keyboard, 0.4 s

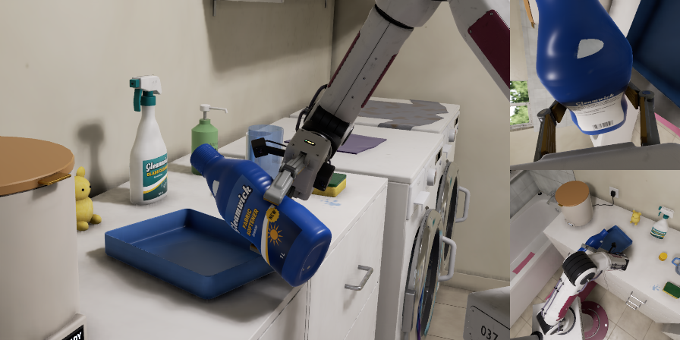R 28 343 961, -40 37 -84, -15 88 46, 101. Camera 1322, 1 26 96, 100 -3 0

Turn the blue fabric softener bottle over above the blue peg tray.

> d2 f3 s8 k5 e2 l6 x10
